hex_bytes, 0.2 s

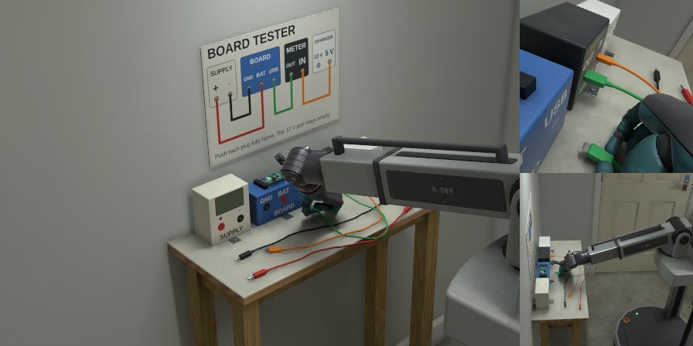R 96 1033 1774, -22 95 23, 84 7 53, 0, tips 18 36 104, 19 59 104, 7 33 75, -8 30 68, -17 31 60. Base. Camera 1041, -2 46 89, 100 4 0

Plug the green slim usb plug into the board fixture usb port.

85280182683E878758FFF8008237F48057F27FE8017FC7D28038047F280C7FF7F6800800800
